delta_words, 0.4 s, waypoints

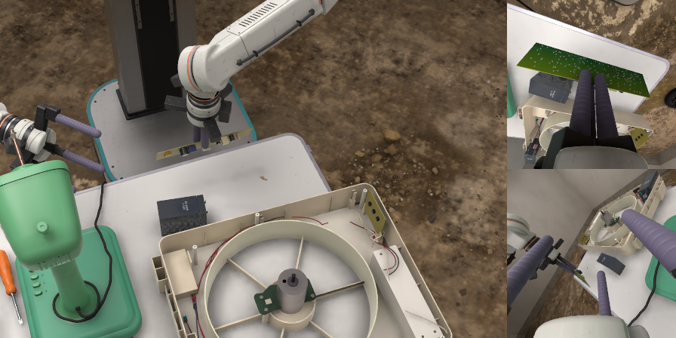R -286 1118 846, 92 7 -39, -39 -1 -92, 116. L -74 1211 988, -4 99 11, 63 -6 77, 9. Camera 1353, 2 80 60, 100 -3 0

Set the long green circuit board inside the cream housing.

R right 0 tipaway 0 L right 136 up 8 near 64 tipnear 14 cw 1 tipright 5 close 9
